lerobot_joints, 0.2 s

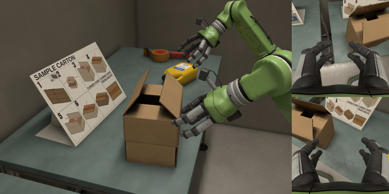R joints 19 -19 61 94 67 -117 103, 567 -236 258, 69 25 -68, 34 -94 0, 109, tips 18 -63 147, 18 62 147, -18 62 147, -18 -62 147. L joints 19 -15 56 97 69 -119 105, 567 241 257, 69 -26 -67, -34 -94 0, 42, tips 18 29 147, 18 -29 147, -18 -29 147, -18 29 147. Torso joints 666. Base. Camera 578 850 651, 13 -87 -47, -99 -14 -1
{"right_j1.pos": 18.8, "right_j2.pos": -18.6, "right_j3.pos": 61.0, "right_j4.pos": 94.0, "right_j5.pos": 66.7, "right_j6.pos": -116.7, "right_j7.pos": 103.2, "right_grip.pos": 86, "right_thumb_x.pos": 18.1, "right_thumb_y.pos": -62.8, "right_thumb_z.pos": 146.9, "right_index_x.pos": 18.4, "right_index_y.pos": 62.1, "right_index_z.pos": 146.9, "right_middle_x.pos": -18.4, "right_middle_y.pos": 62.3, "right_middle_z.pos": 146.6, "right_ring_x.pos": -18.4, "right_ring_y.pos": -61.8, "right_ring_z.pos": 147.1, "left_j1.pos": 19.0, "left_j2.pos": -15.3, "left_j3.pos": 56.4, "left_j4.pos": 97.1, "left_j5.pos": 68.5, "left_j6.pos": -119.2, "left_j7.pos": 105.5, "left_grip.pos": 34, "left_thumb_x.pos": 18.2, "left_thumb_y.pos": 29.2, "left_thumb_z.pos": 146.6, "left_index_x.pos": 18.4, "left_index_y.pos": -29.1, "left_index_z.pos": 146.5, "left_middle_x.pos": -18.4, "left_middle_y.pos": -28.8, "left_middle_z.pos": 146.7, "left_ring_x.pos": -18.4, "left_ring_y.pos": 28.9, "left_ring_z.pos": 146.6, "t1.pos": 665.8, "forward.pos": 0.0, "left.pos": 0.0, "turn_left.pos": 0.0}

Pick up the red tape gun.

{"right_j1.pos": 19.1, "right_j2.pos": -18.7, "right_j3.pos": 61.1, "right_j4.pos": 94.1, "right_j5.pos": 67.0, "right_j6.pos": -116.7, "right_j7.pos": 103.1, "right_grip.pos": 87, "right_thumb_x.pos": 18.1, "right_thumb_y.pos": -62.9, "right_thumb_z.pos": 146.9, "right_index_x.pos": 18.4, "right_index_y.pos": 62.4, "right_index_z.pos": 146.8, "right_middle_x.pos": -18.4, "right_middle_y.pos": 62.5, "right_middle_z.pos": 146.5, "right_ring_x.pos": -18.4, "right_ring_y.pos": -62.1, "right_ring_z.pos": 147.0, "left_j1.pos": 18.9, "left_j2.pos": -15.5, "left_j3.pos": 56.5, "left_j4.pos": 97.3, "left_j5.pos": 68.4, "left_j6.pos": -119.3, "left_j7.pos": 105.6, "left_grip.pos": 34, "left_thumb_x.pos": 18.2, "left_thumb_y.pos": 29.1, "left_thumb_z.pos": 146.8, "left_index_x.pos": 18.4, "left_index_y.pos": -28.7, "left_index_z.pos": 146.8, "left_middle_x.pos": -18.4, "left_middle_y.pos": -29.2, "left_middle_z.pos": 146.8, "left_ring_x.pos": -18.4, "left_ring_y.pos": 29.2, "left_ring_z.pos": 146.7, "t1.pos": 665.9, "forward.pos": -6.2, "left.pos": -22.7, "turn_left.pos": 0.1}
